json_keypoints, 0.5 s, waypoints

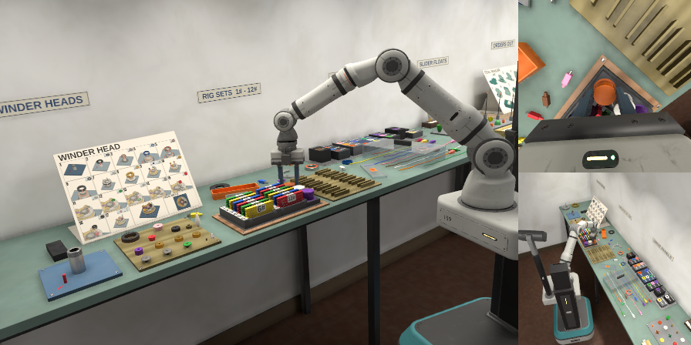R 568 -365 50, 1 0 -100, -84 54 -1, 42. Base. Camera 1124 906 509, -32 -90 -28, -93 35 -8
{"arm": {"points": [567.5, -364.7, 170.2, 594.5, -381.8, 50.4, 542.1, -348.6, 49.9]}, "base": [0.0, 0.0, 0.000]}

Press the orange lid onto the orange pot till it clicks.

{"arm": {"points": [568.1, -365.0, 169.9, 601.0, -385.8, 50.1, 536.0, -344.6, 49.8]}, "base": [-0.1, 0.0, 0.000]}
